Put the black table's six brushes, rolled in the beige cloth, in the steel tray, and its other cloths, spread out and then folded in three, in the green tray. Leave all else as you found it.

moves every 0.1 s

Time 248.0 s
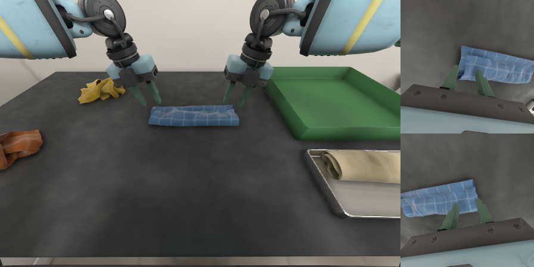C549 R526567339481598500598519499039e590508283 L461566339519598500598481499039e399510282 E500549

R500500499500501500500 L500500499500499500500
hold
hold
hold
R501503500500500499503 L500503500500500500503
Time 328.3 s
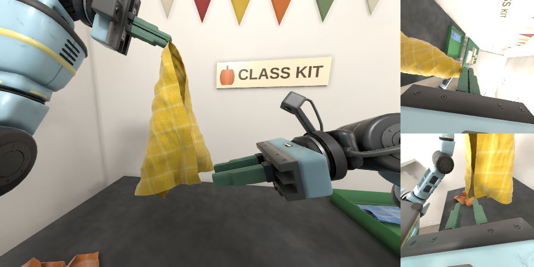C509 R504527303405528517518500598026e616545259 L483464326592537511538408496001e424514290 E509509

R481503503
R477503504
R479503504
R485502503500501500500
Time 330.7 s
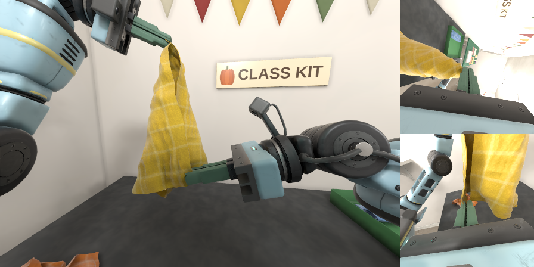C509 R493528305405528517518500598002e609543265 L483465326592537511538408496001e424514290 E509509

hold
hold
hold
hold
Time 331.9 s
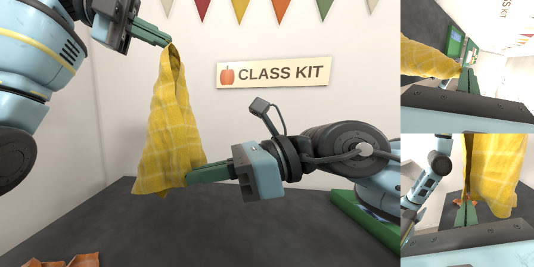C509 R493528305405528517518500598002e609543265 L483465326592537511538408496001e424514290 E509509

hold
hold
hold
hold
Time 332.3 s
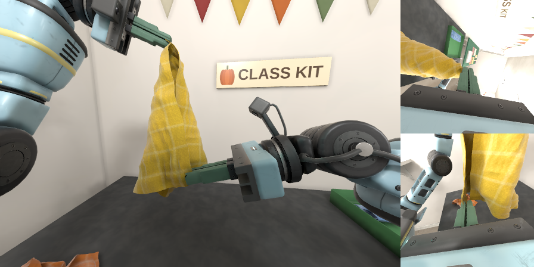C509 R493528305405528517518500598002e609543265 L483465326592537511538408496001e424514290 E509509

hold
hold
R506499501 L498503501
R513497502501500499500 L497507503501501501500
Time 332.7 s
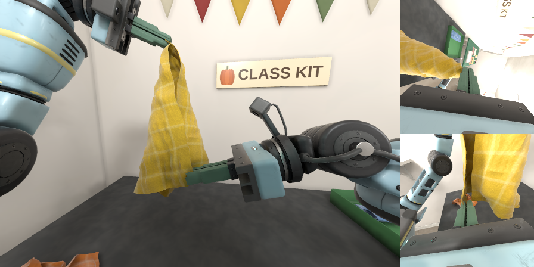C509 R494528305406528517518500598002e610543265 L483465326592537511538408496001e424515291 E509509

R523495505503500497500 L495513505503502501500
R531494507504500496500e513500489 L493518506504502501500
R536493509504500496500e516500486 L492521508504502502500
R538492509505500496500 L493523508504503502500
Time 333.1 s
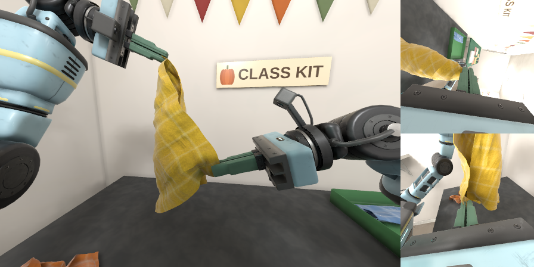C509 R507526308407531519518494598002e615543260 L480472329592539510540409490001e421521293 E509509

R538492510505500496500 L495523508505503502500
R535492511505500496500 L497522509504503502500
R531492513504500496500 L500521509504503502500
R529493514504500496500 L503521509504502501500
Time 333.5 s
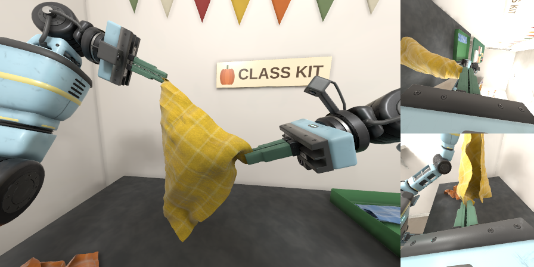C509 R522522313409536522518486597002e619544256 L479482333591541509542411482001e419529296 E509509

R528493515504500497500 L505521510503502501500
R527492516504500497500 L506521511503502502500
R526493518504500497500 L508521512504502502500
R525493519504500496500 L509522513504502501500
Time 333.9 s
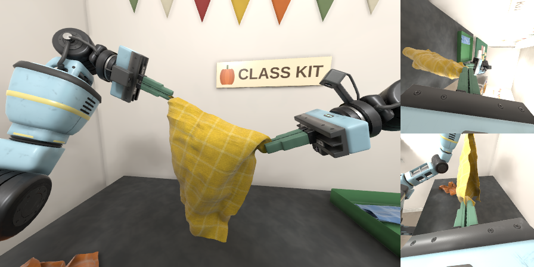C509 R535519320411539524517479596002e619543256 L482491337590543508543413476001e419535298 E509509

R523492520504501496500 L510522514503502501500
R520492521504501497500 L510522514503503502500e509511504
R520493523505500496500 L511523515504503502500
R520493527506500495500 L513525517505503502500
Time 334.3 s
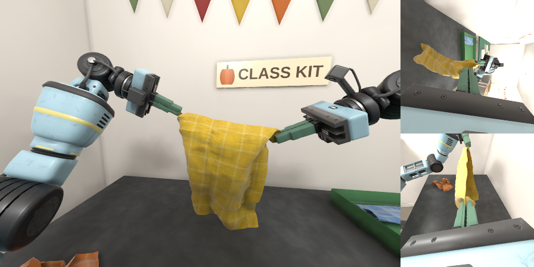C509 R544516330413542526515472595002e615539259 L486501344589544507544415470001e422540300 E509509

R518493529506501495500 L513525519505503502500
R516494529505501496500 L514524518505502502500
R513495524504500496500 L512519514504502501500
R509496517503500497500 L508513511503501501500
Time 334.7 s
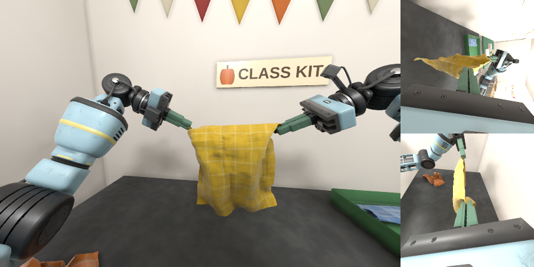C509 R552513342416546530513465593002e607533264 L492511351589546506545419462001e425544300 E509509

R504498508 L503507506
R501499502 L501502501
hold
hold
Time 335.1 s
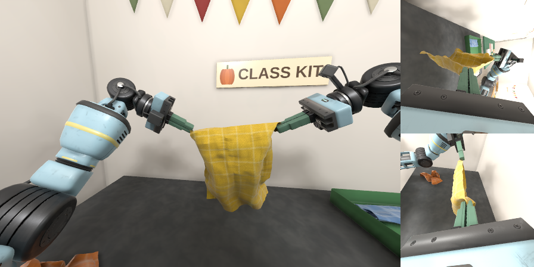C509 R553512344417547531513463592002e605532265 L493513353588546507545420461001e426544301 E509509

hold
L500500500500501500500
hold
hold
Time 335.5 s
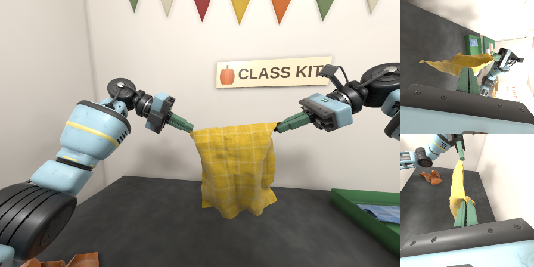C509 R553512344417547531513463592002e605532265 L493513353588546506545420460001e426544301 E509509

hold
hold
hold
hold
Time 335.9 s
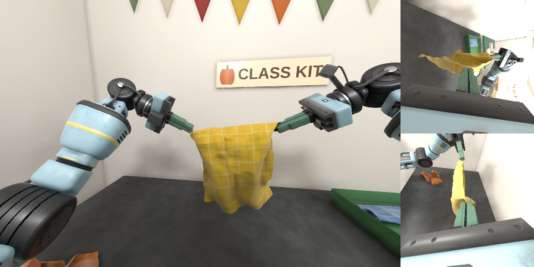C509 R553512344417547531513463592002e605532265 L493513353588546506545420460001e426544301 E509509

hold
hold
hold
hold
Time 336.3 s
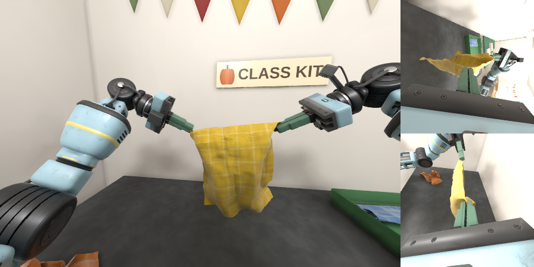C509 R553512344417547531513463592002e605532265 L493513353588546506545420460001e426544301 E509509

R500500500501500500500
hold
hold
hold
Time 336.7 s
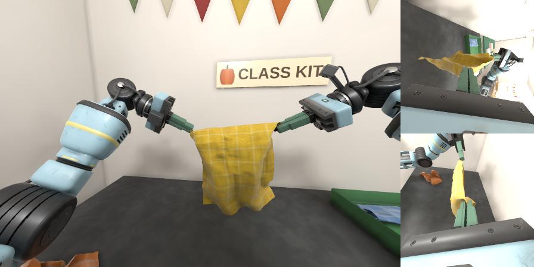C509 R553512344417546531513462592002e605532265 L493513353588546506545420460001e426544301 E509509

hold
hold
hold
hold
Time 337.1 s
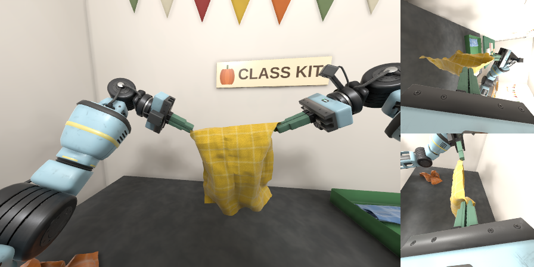C509 R553512344417546531513462592002e605532265 L493513353588546506545420460001e426544301 E509509

hold
hold
hold
hold
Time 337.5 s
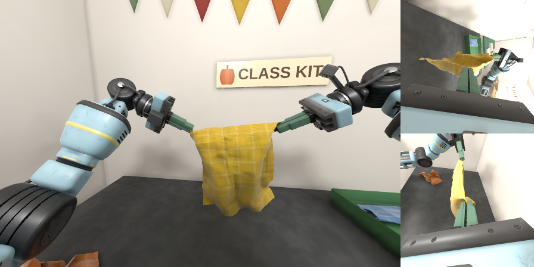C509 R553512344417546531513462592002e605532265 L493513353588546506545420460001e426544301 E509509

hold
hold
hold
hold
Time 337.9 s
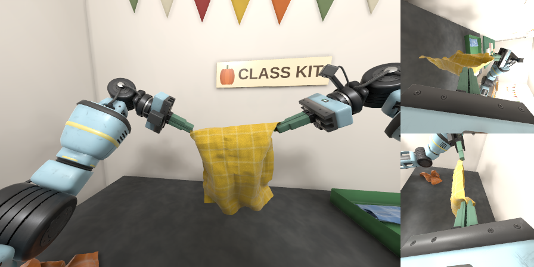C509 R553512344417546531513462592002e605532265 L493513353588546506545420460001e426544301 E509509

hold
hold
hold
hold
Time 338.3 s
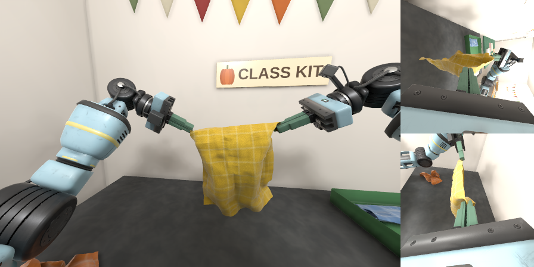C509 R553512344417546531513462592002e605532265 L493513353588546506545420460001e426544301 E509509

hold
L500499500e492496498
Le486491497
Le482490495
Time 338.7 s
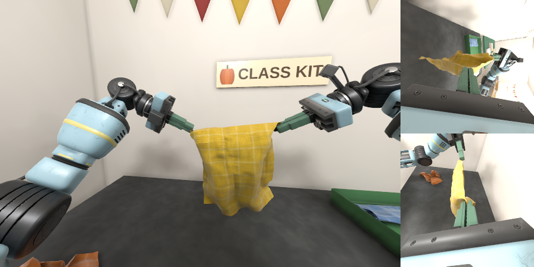C509 R553513344417546531513463592002e605532265 L493513353588547506545420461001e423542300 E509509

Le483489495
Le485489495
Le487489495
Le487489494
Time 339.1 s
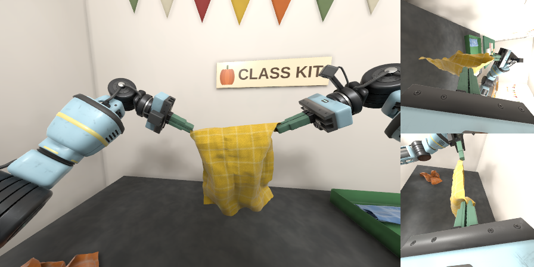C509 R553513344417546531513462592002e605532265 L493513353588546506545420461001e417538298 E509509

Re500501500 Le489488494
Le487484492
L499499500e489485492
Le492486493
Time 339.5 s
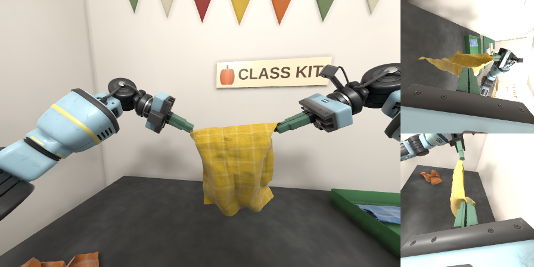C509 R553513344417546531513462592002e605532265 L493513353588546506545420461001e412532295 E509509

Le493487493
Le494487493
Le495486493
Le496484492
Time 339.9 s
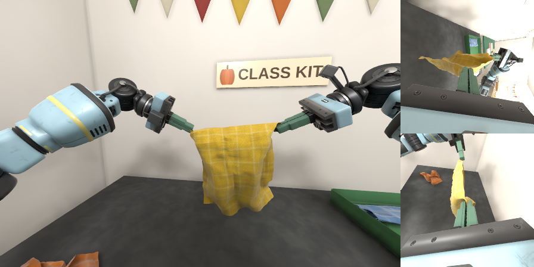C509 R553513344417546531513462592002e605532265 L493513353588546506545420461001e410526292 E509509

Le496485491
Le498485492
L500499500501500500500e499486493
Le500486493
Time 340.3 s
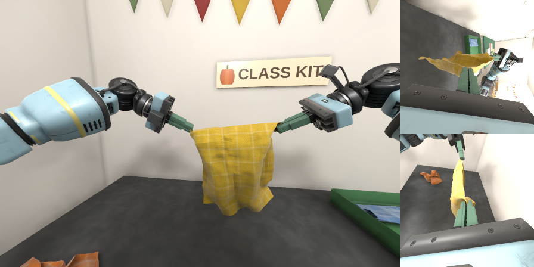C509 R553513344417546531513462592002e605532265 L493513353588546506545420461001e409519289 E509509

Le501485492
hold
hold
hold
hold
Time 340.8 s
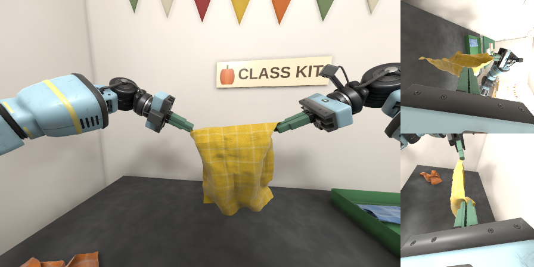C509 R553512344417546531513462592002e605532265 L493513353588546506545420460001e409515287 E509509

hold
Re502496497
Re503492496
Re504490493
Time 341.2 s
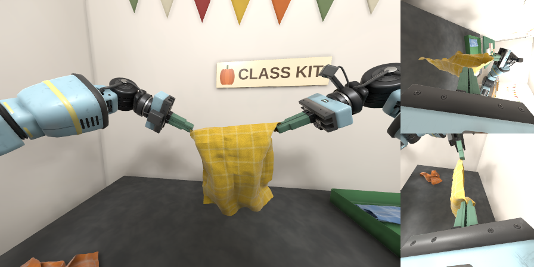C509 R553513344417546531513463592002e606531264 L493513353588546506545420460001e409515287 E509509

Re504489492
Re503489493
R500499500e502488493
Re501488494
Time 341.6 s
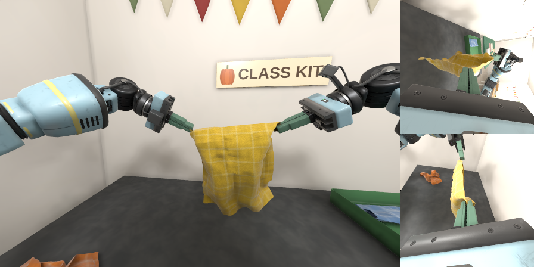C509 R553513344417546531513463592002e607526261 L493513353588546506545420460001e409515287 E509509

R500499500e501489492
Re500488493
Re499488494
Re499489494
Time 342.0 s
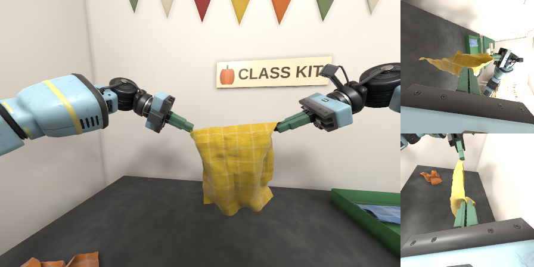C509 R553512344417547531513463592002e607520258 L493513353588546506545420460001e409515287 E509509

Re499489493
hold
hold
hold
hold
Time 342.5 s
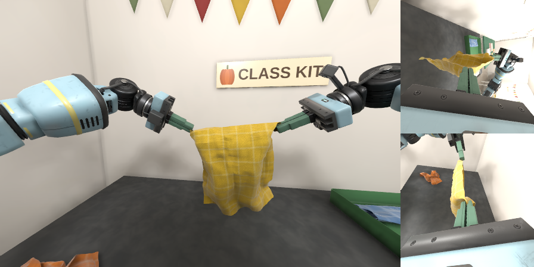C509 R553513344417547531513463592002e607518256 L493513353588546506545420460001e409515287 E509509

R503504511 L500504511500499501500
R507510521500501499500 L499509522
R508517526500501498500 L500516527500499502500
R508520523500501497500 L499519525500499503500
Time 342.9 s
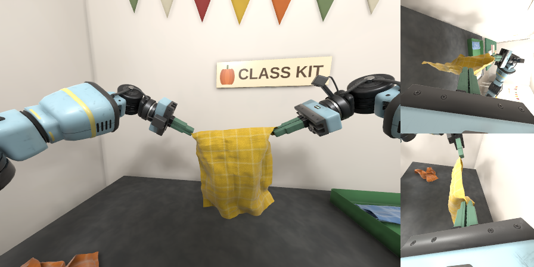C509 R555517351418548531513463592002e601520262 L493517360588548507546420461001e416518290 E509509

R504522512500502496500 L499521512502498504500
R502523500501503494500e516500490 L499522500503498505500
R500524492502503494500e526499481 L498523492503497506500
R499526488502503493500 L498526488503497506500
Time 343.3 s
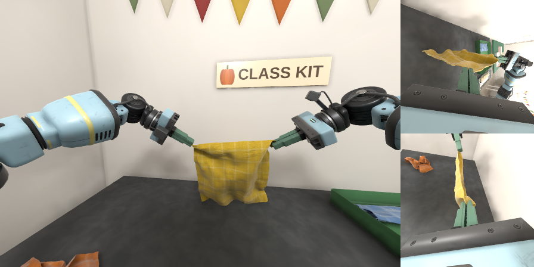C509 R556529352424554535513460591002e604521260 L493528362583555512555426460001e413519291 E509509

R498528484500503493500e527505481 L497528484503497506500e471506493
R497528480500503494500e527511482 L496528480502497506500e470511494
R497528475500503494500e528514480 L496528475502498506500e470513492
R496529470500502494500e526516480 L496527470502498506500e471513492
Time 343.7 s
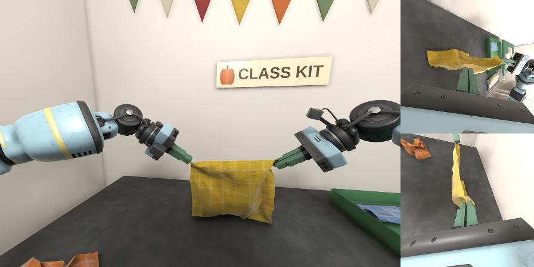C509 R555541342431561539514458590002e617525252 L491541352577561517562433460001e400523287 E509509

R495529468500502495500e524518481 L496528468501498505500e473517493
R495529469499502495500e521518482 L496529469501498505500e476518493
R496530471499502495500e517515483 L496530470501498505500e479513492
R496530471499502495500e514510483 L496529471501498505500e482513493
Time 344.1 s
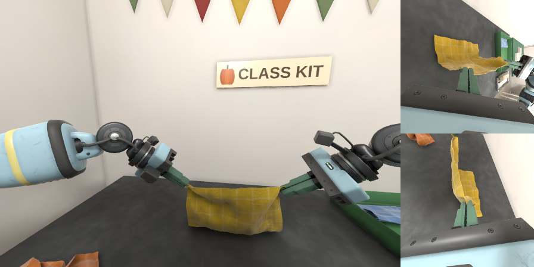C509 R553554329437566541514458590002e626532243 L489553338572566522569439461001e389530283 E509509

R496530471499502495500e512509485 L496530471500498506500
R496530472499502494500e511513487 L496531472500498505500
R496531473499502494500e510511487 L496531472500498505500e487509493
R496532473499502495500 L496531473500498505500e489511495
